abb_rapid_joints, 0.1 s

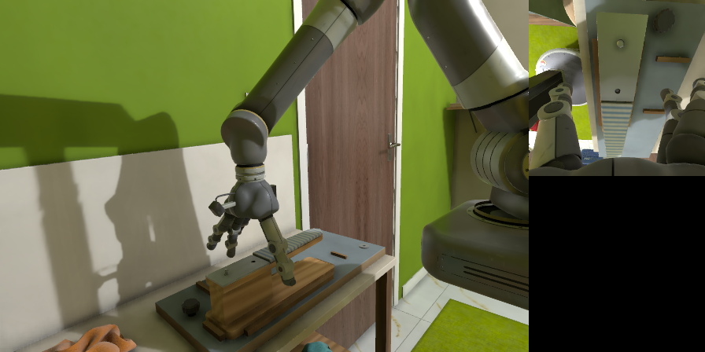R joints -42 23 0 114 -13 50 25, 422 321 131, 0 0 -100, 100 6 0, 152, tips 0 -91 177, 30 123 158, 0 90 178, -30 124 158. Torso joints 717. Camera -69 685 426, 76 -62 -18, -64 -77 -6
MoveAbsJ [-41.9,22.9,-0.2,114.2,-13.3,49.7,25.3], vmax, fine, tool0;
g_MoveTo 152.3;
Set_thumb [0.0,-90.7,177.0];
Set_index [30.3,122.8,158.5];
Set_middle [0.0,89.8,178.3];
Set_ring [-30.3,123.5,158.1];
Set_torso [717.2];

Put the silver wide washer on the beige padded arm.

MoveAbsJ [-41.7,21.7,-0.2,114.2,-13.7,51.2,24.7], vmax, fine, tool0;
g_MoveTo 138.9;
Set_thumb [0.0,-80.7,176.0];
Set_index [30.3,124.6,156.8];
Set_middle [0.0,78.8,178.3];
Set_ring [-30.3,124.7,157.3];
